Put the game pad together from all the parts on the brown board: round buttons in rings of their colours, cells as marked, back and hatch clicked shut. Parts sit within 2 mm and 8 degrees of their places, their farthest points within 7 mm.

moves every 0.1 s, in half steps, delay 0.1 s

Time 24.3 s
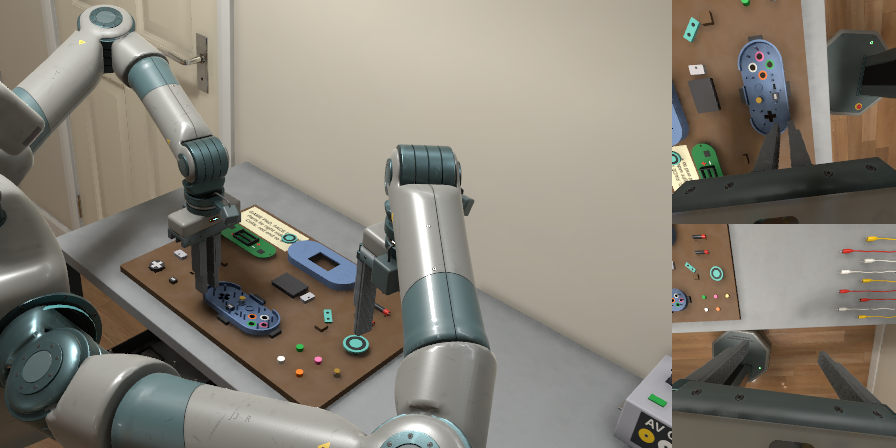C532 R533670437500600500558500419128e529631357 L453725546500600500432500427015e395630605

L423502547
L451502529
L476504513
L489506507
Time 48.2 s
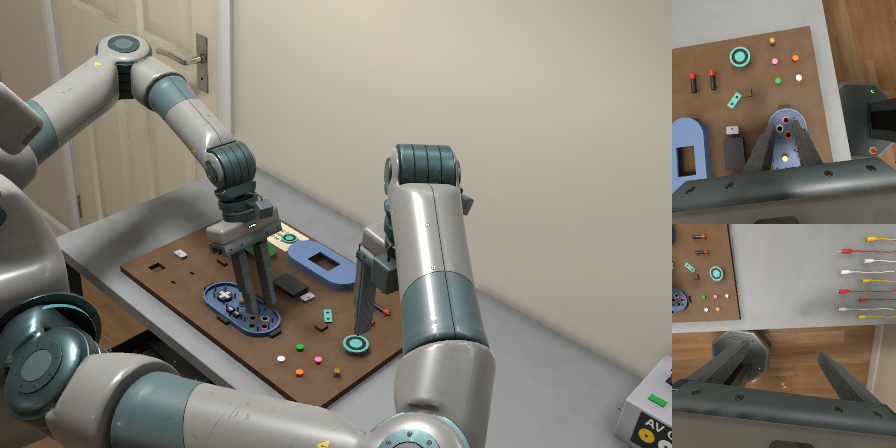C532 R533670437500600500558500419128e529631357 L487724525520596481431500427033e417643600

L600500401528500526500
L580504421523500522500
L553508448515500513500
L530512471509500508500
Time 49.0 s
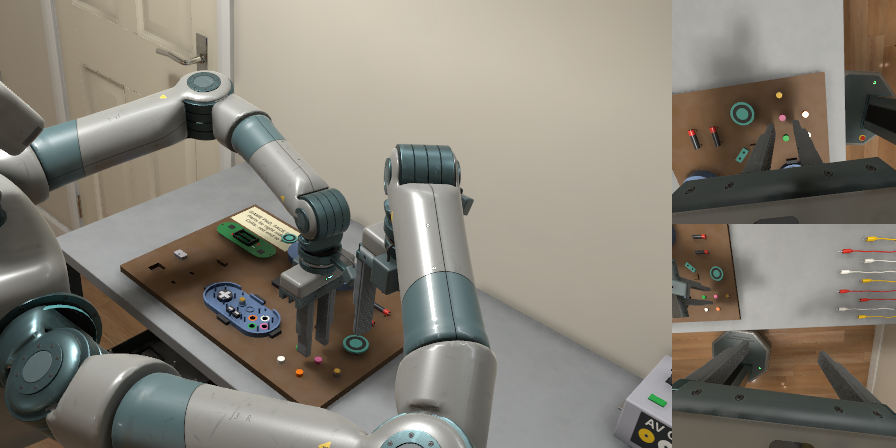C532 R533670437500600500558500419128e529631357 L508726505500600500431500427033e454645569

hold
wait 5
L497498503
hold
hold
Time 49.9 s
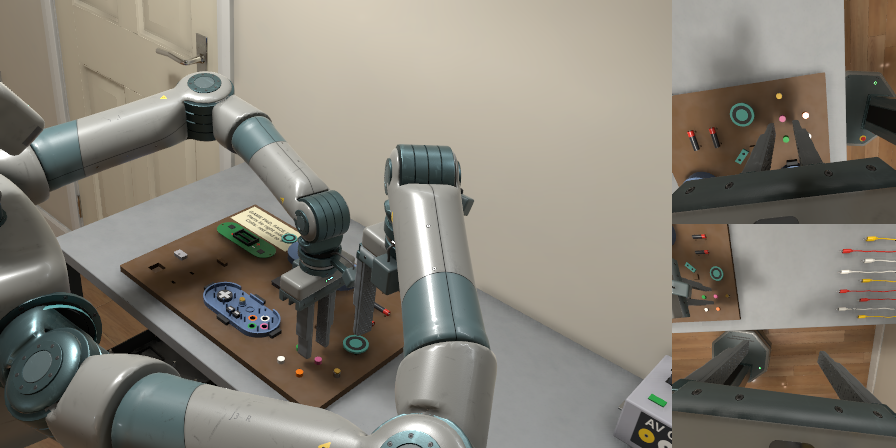C532 R533670437500600500558500419128e529631357 L508727505500600500431500427033e454645569

L497498500
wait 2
L497506500500500500487
L497516500
L497524500
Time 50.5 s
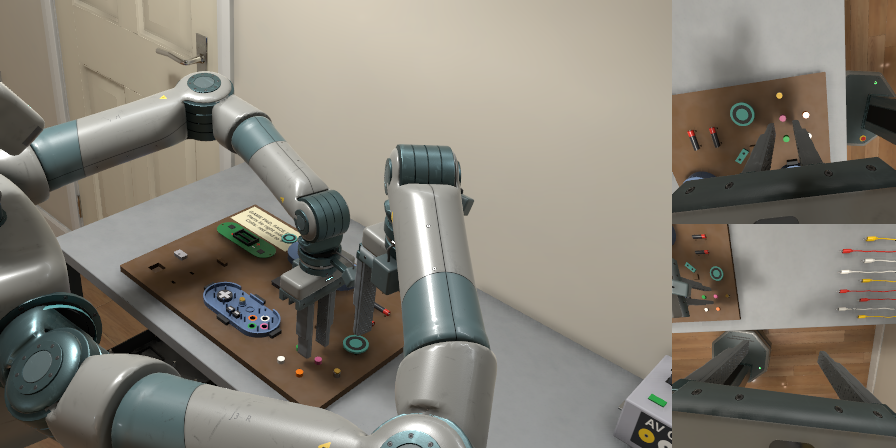C532 R533670437500600500558500419128e529631357 L508727505500600500431500427020e454646569

L499528502
L499522502
L497514500
hold
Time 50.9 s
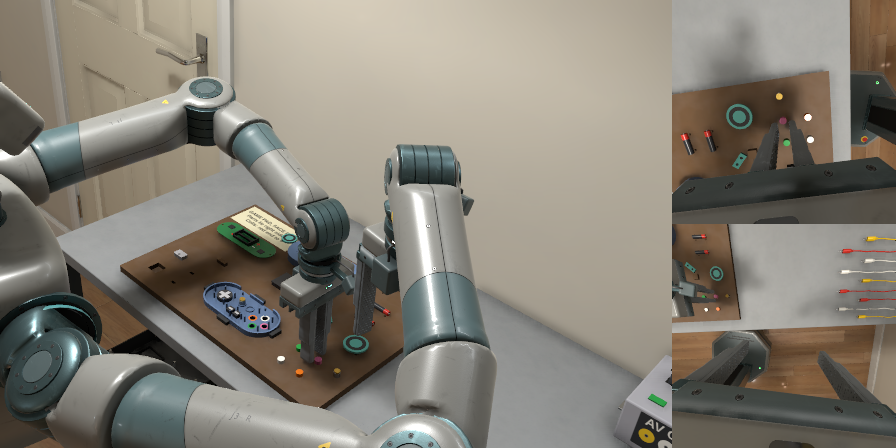C532 R533670437500600500558500419128e529631357 L508731505500600500431500427020e454648569

hold
hold
L497498500500500500497
hold
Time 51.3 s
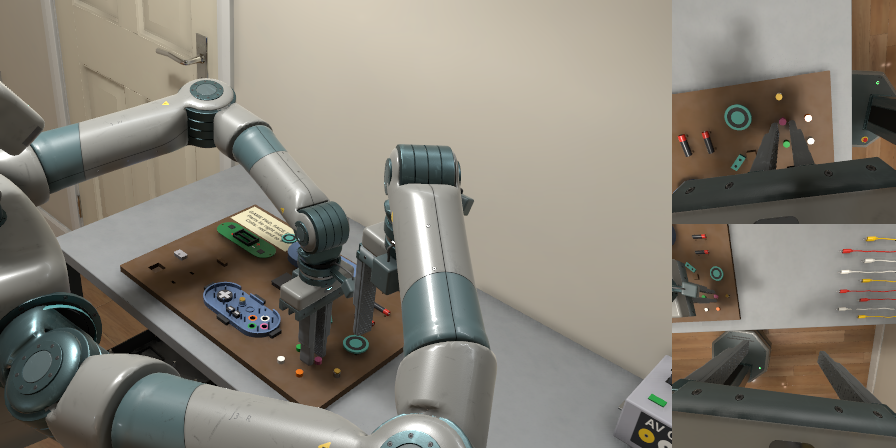C532 R533670437500600500558500419128e529631357 L508732505500600500431500427020e454648569

L497498500500500500497
hold
L499498502500500500497
hold
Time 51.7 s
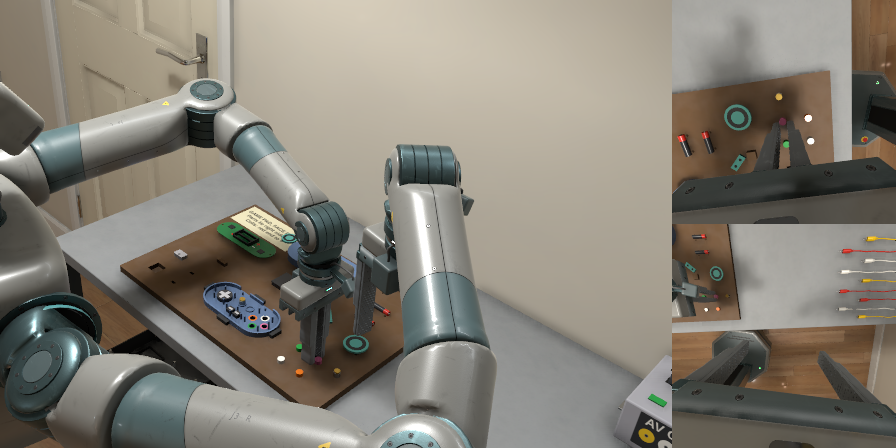C532 R533670437500600500558500419128e529631357 L508732505500600500431500427012e454648569

L497498500500500500497
L497498500
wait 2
L497494500
L497488500
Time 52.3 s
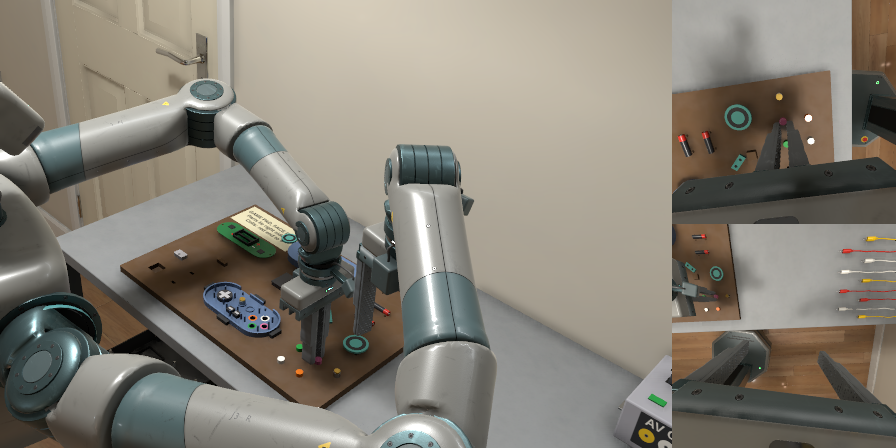C532 R533670437500600500558500419128e529631357 L508732505499600500431500427011e454648569

L497482500
L497476500
L493466505
L485458511
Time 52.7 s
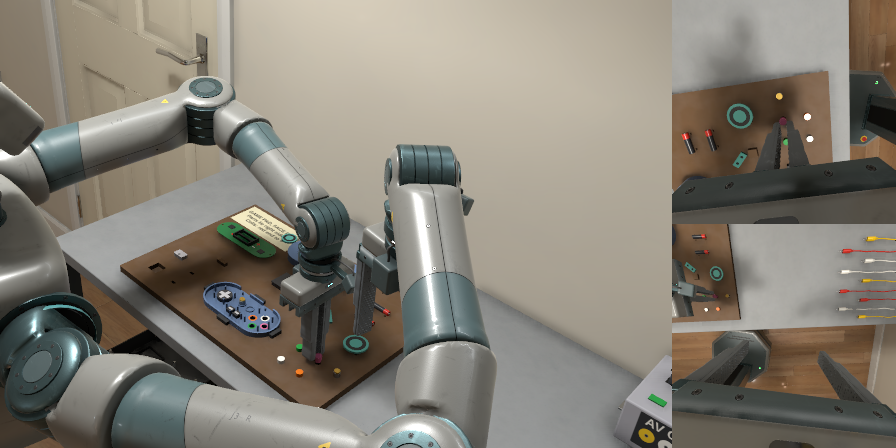C532 R533670437500600500558500419128e529631357 L508729505500600500431500427011e454647569

L465460528
L440468549
L412480572
L395488587
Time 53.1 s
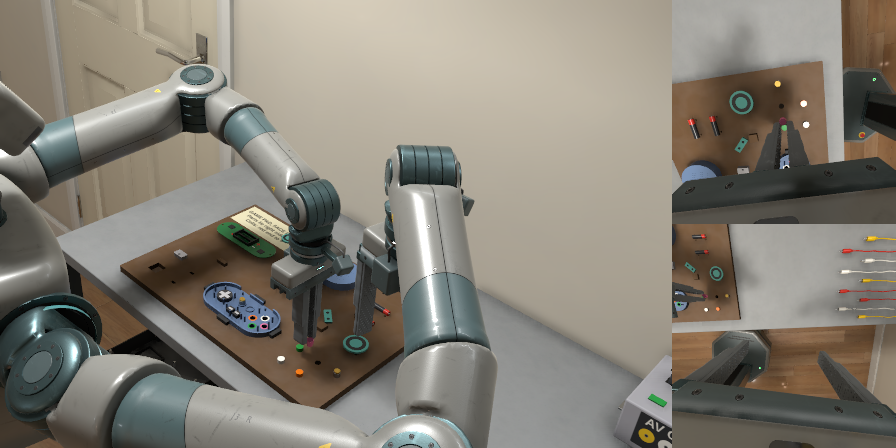C532 R533670437500600500558500419128e529631357 L503724510500600500431500427011e450643574

L394496588e405492587
L406500577500500500500
L431502557
L457502535
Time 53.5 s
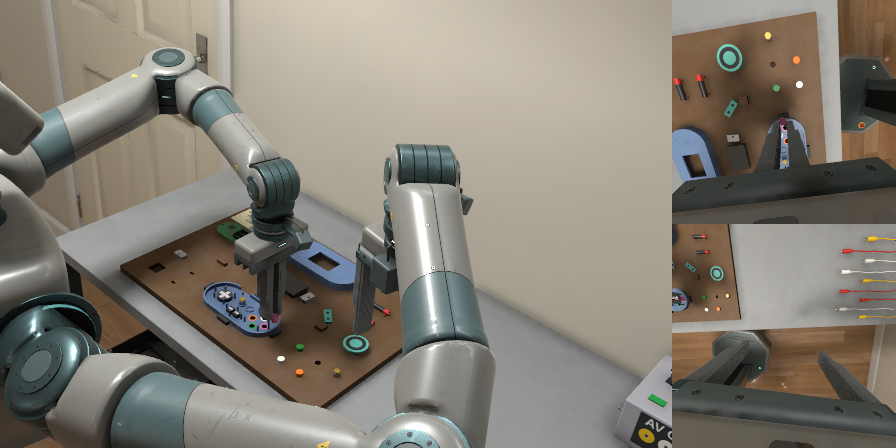C532 R533670437500600500558500419128e529631357 L487723523500600500431500427011e436642588

L477504517
L488504508
L495504503
L496502502
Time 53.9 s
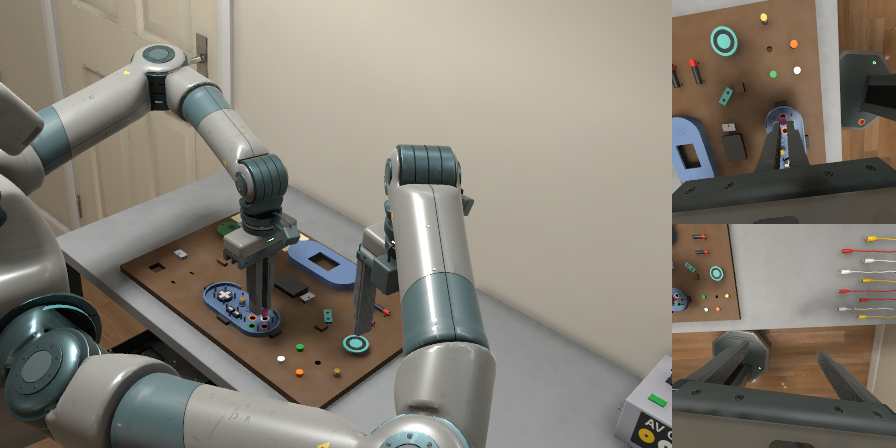C532 R533670437500600500558500419128e529631357 L483724527500600500431500427011e430642592

hold
L497500500
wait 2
L497506500
L497512500
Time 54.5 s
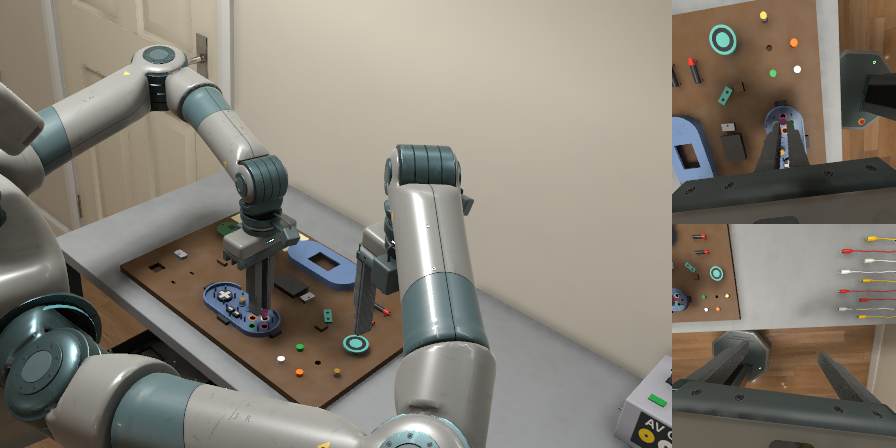C532 R533670437500600500558500419128e529631357 L483725527500600500431500427011e430642592

L497520500
L497522500
L497524500
L497524500
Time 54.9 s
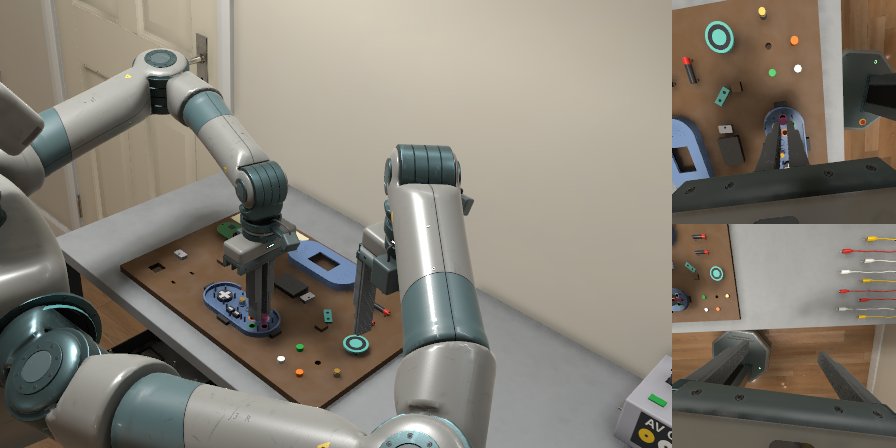C532 R533670437500600500558500419128e529631357 L483728527500600500431500427011e431645592

L497518500
L499512502
L499506502
hold
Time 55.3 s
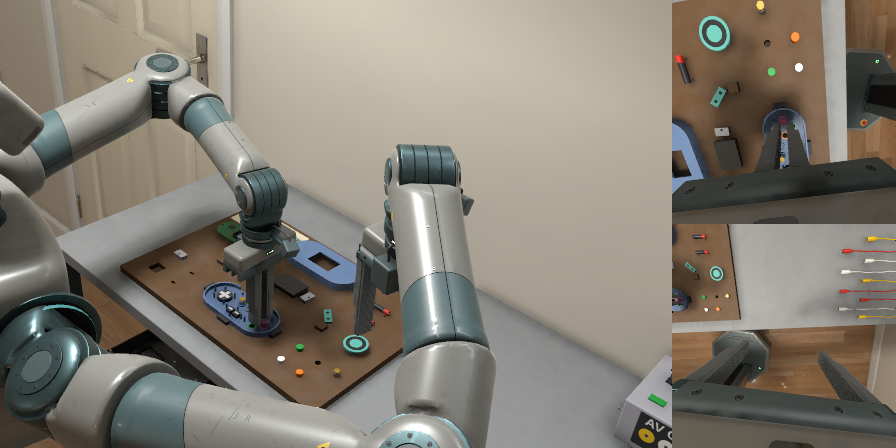C532 R533670437500600500558500419128e529631357 L483731527500600500431500427011e431646592

hold
hold
L497498500500500500505
hold
hold
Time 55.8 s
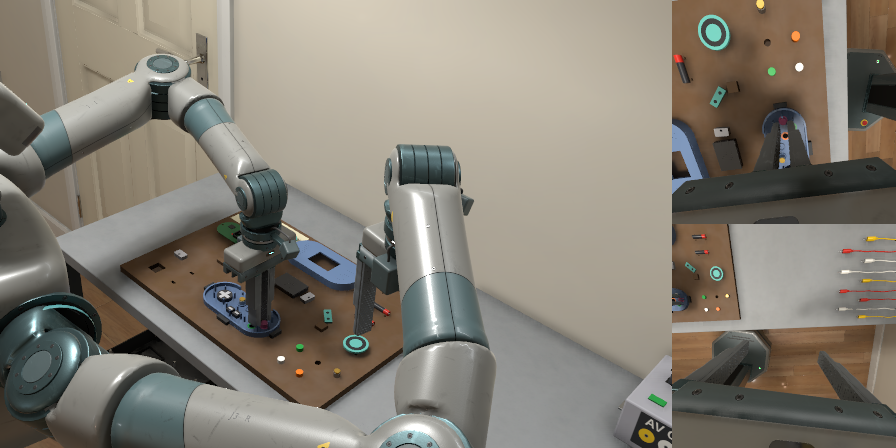C532 R533670437500600500558500419128e529631357 L483731527500600500431500427016e431647592

hold
L497492500
L496484502
L496474502
L496470502
L498472496
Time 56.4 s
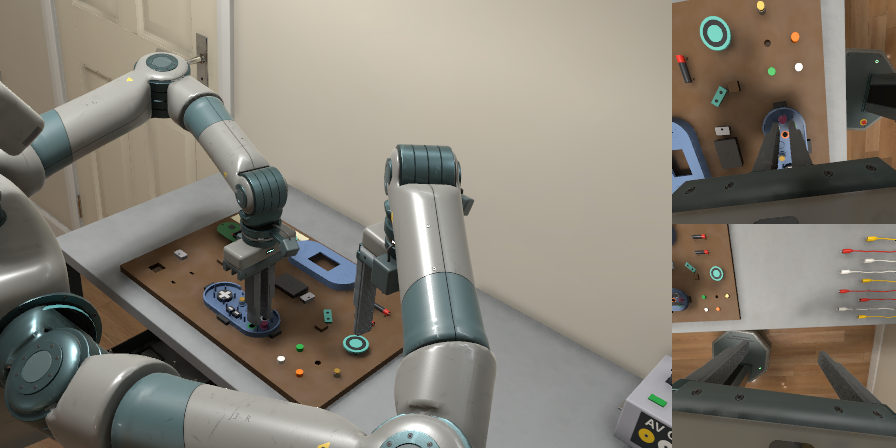C532 R533670437500600500558500419128e529631357 L483729527500600500431500427016e430645592

L502480488
L513488466
L524492444500502500500e549490461
L536494418
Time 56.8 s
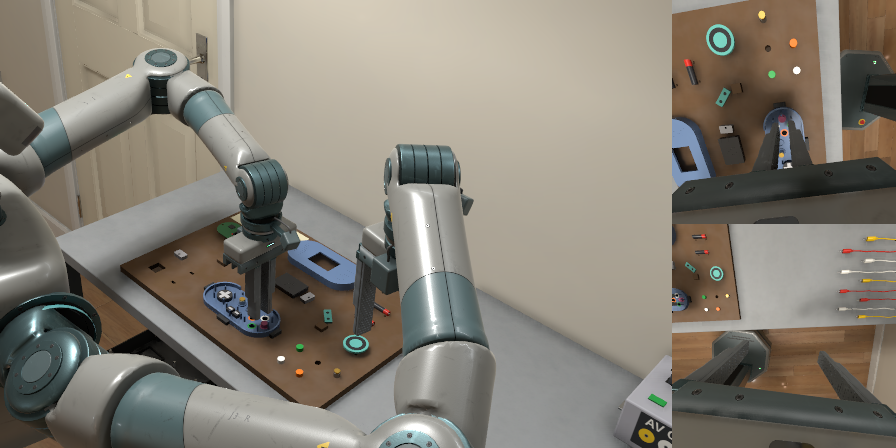C532 R533670437500600500558500419128e529631357 L484726525500600500431500427016e432644591

L544496401
L544500398
L541500409
L527502434
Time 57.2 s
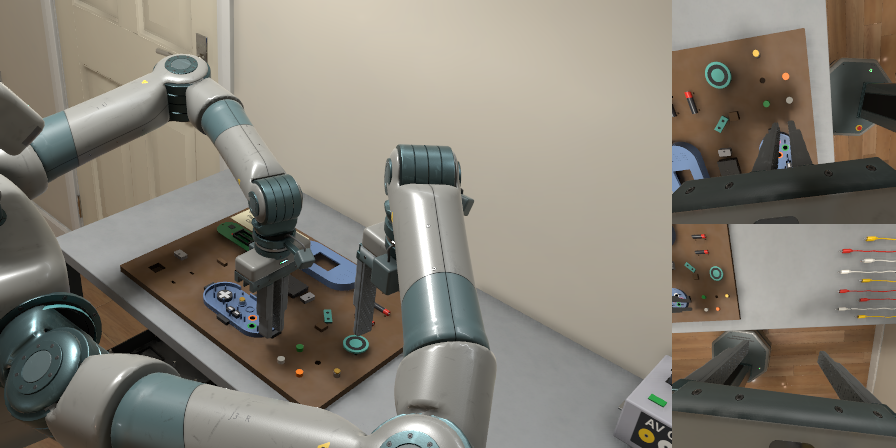C532 R533670437500600500558500419128e529631357 L490725511499600500431500428016e444642580

L517502459
L507504480
L502506491
hold
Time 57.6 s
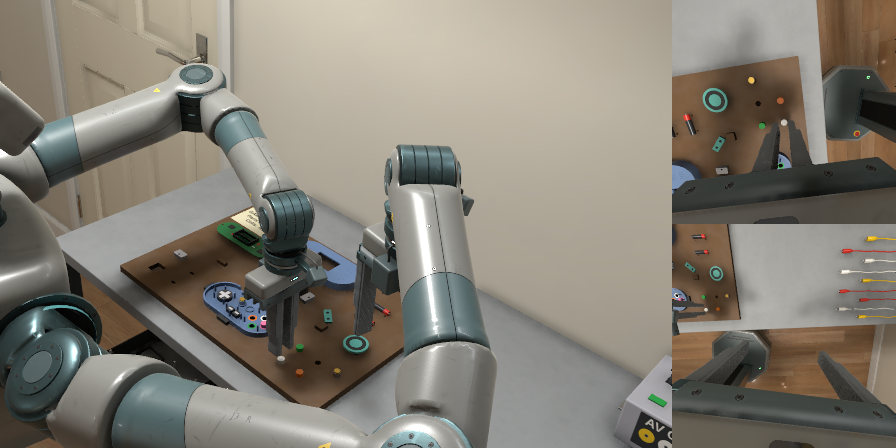C532 R533670437500600500558500419128e529631357 L494726502500600500431500428016e450643573

hold
L497500500
hold
hold
L499506502500500500504
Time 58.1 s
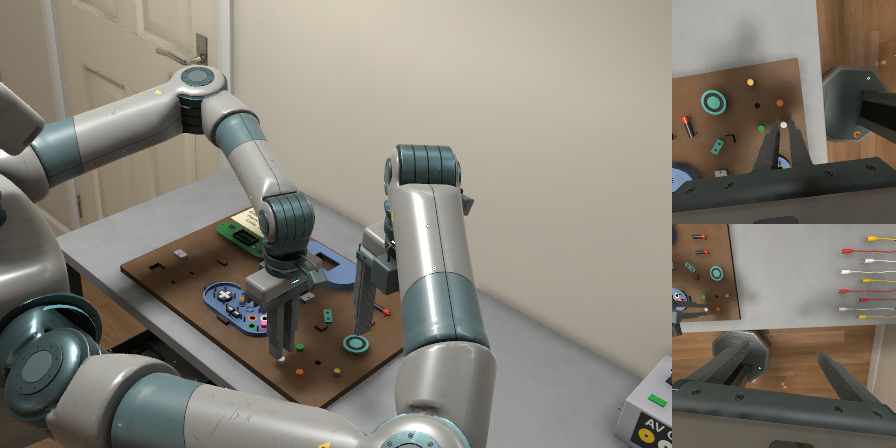C532 R533670437500600500558500419128e529631357 L495727502500600500431500428016e451644573

L499514502
L499522502
L497524500
L497520500
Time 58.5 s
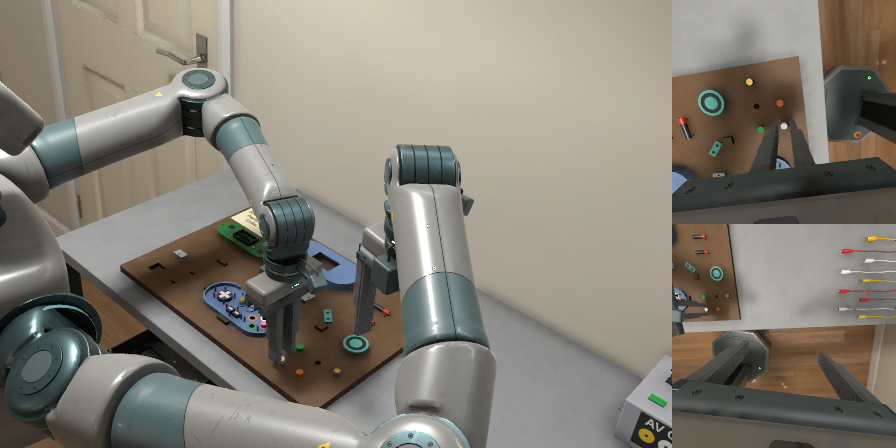C532 R533670437500600500558500419128e529631357 L495730502500600500431500428020e451646573

hold
L498506499
hold
hold
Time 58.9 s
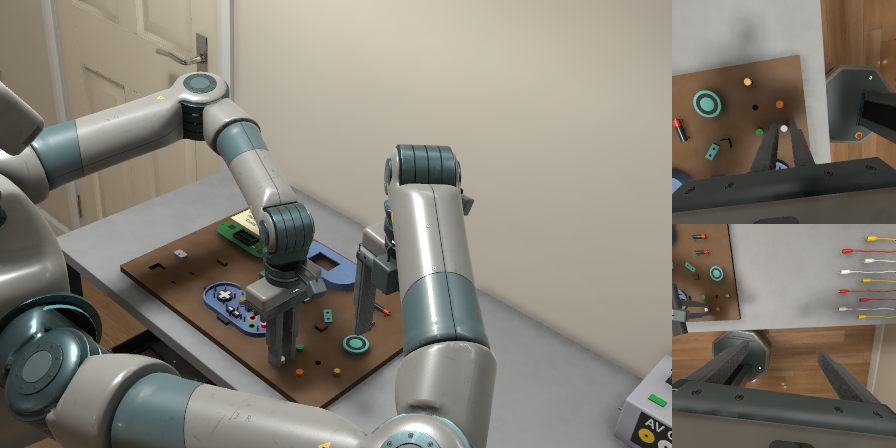C532 R533670437500600500558500419128e529631357 L495731502500600500431500428020e451647573

hold
L497498500500500500497
hold
L497498500500500500497
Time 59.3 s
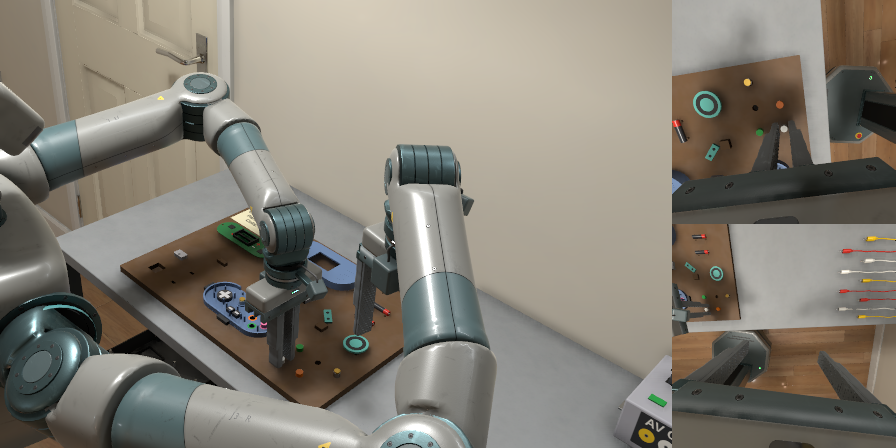C532 R533670437500600500558500419128e529631357 L495732502500600500431500428017e451647573

hold
L497498500498500499497
hold
L497498500500500500497
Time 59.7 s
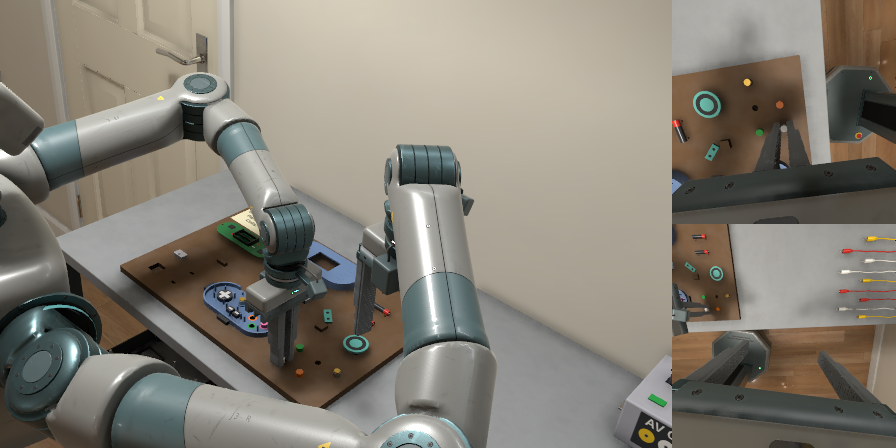C532 R533670437500600500558500419128e529631357 L495732502500600500431500428012e451647573

hold
hold
hold
L497494500
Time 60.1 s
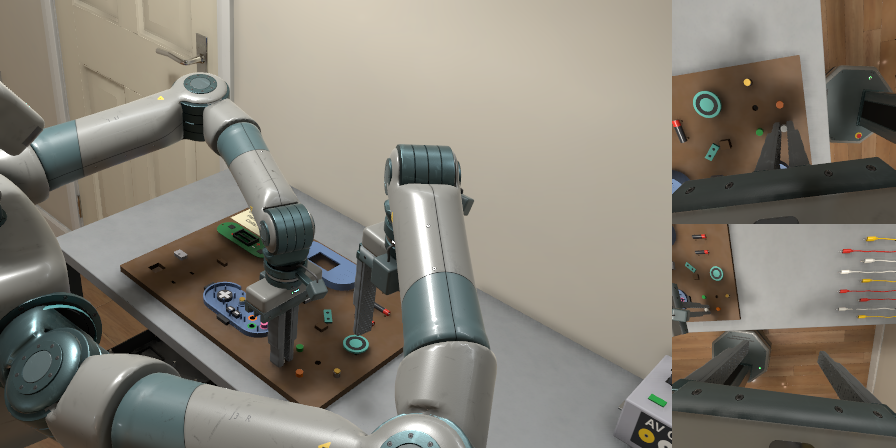C532 R533670437500600500558500419128e529631357 L495732502499600500431500428012e451647573

L497488500
L497482500
L496476502
L495466506
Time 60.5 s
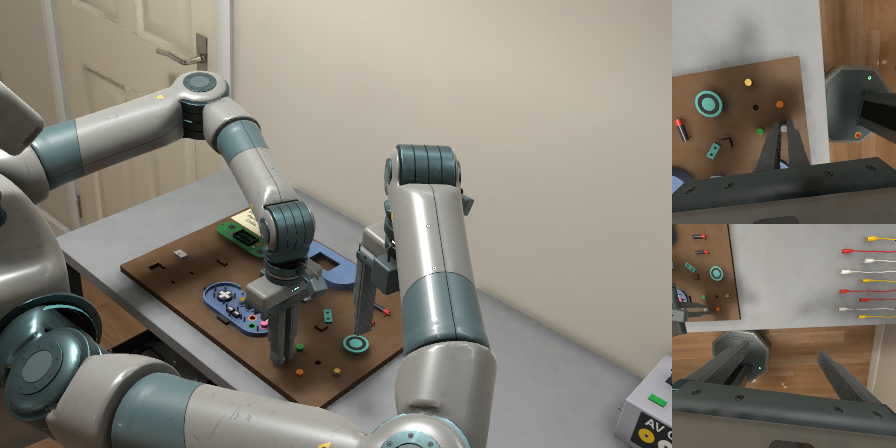C532 R533670437500600500558500419128e529631357 L495729502499600500431500428012e451646573

L493458515
L486460538
L477468564e453476546
L465480594
